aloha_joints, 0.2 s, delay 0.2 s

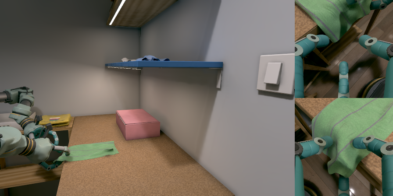R joints 94 40 -107 118 -155 42 -7, 565 -38 15, 58 58 -57, 41 -82 -41, 36, tips 0 -29 145, 21 12 144, -22 13 144. L joints 90 49 -105 133 -164 50 -7, 494 69 9, 58 -59 -57, -42 -81 41, 55, tips 0 36 147, 31 -18 147, -31 -18 147. Torso joints 167. Base. Camera 681 -825 385, 31 94 -17, 95 -31 1
[1.568, 0.861, -1.832, 2.323, -2.856, 0.874, -0.125, 0.39, 0.000, 0.036, 0.147, 0.031, -0.018, 0.147, -0.031, -0.018, 0.147, 1.636, 0.704, -1.868, 2.058, -2.702, 0.733, -0.130, 0.26, 0.000, -0.029, 0.145, 0.021, 0.012, 0.144, -0.022, 0.013, 0.144, 0.167, 0.000, 0.000, 0.000]

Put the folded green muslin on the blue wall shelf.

[1.568, 0.861, -1.832, 2.323, -2.856, 0.874, -0.125, 0.39, 0.000, 0.035, 0.147, 0.030, -0.018, 0.147, -0.031, -0.018, 0.147, 1.643, 0.717, -1.865, 2.086, -2.705, 0.750, -0.129, 0.13, 0.000, -0.022, 0.145, 0.015, 0.008, 0.144, -0.016, 0.009, 0.143, 0.167, 0.000, 0.000, 0.000]
